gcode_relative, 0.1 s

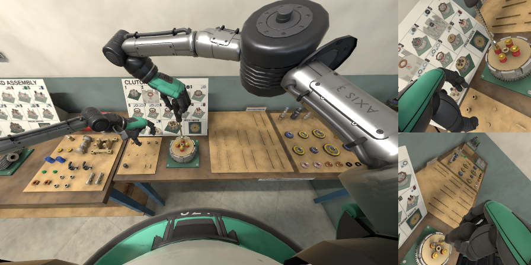R 454 57 279, 0 -1 -100, -2 -100 1, 24, tips 16 27 124, 21 66 125, 3 66 126, -12 60 122, -27 62 109. L 446 216 113, -2 0 -100, -80 60 1, 60, tips 15 -9 124, 23 -84 126, 6 -84 125, -10 -41 66, -21 -39 59. Base. Head -3 51. Camera 80 -4 595, 62 -3 -78, -5 -100 0

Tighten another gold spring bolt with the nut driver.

T1 G91 G1 X-1.4 Y-1.3 Z-0.2 A0.0 B0.0 C0.0 S9.7
T1 M100 (thumb) 0.0 -1.5 0.4
T1 M100 (index) 0.3 1.8 0.1
T2 G91 G1 X0.0 Y0.0 Z0.0 A0.0 B0.0 C0.0 S60.1
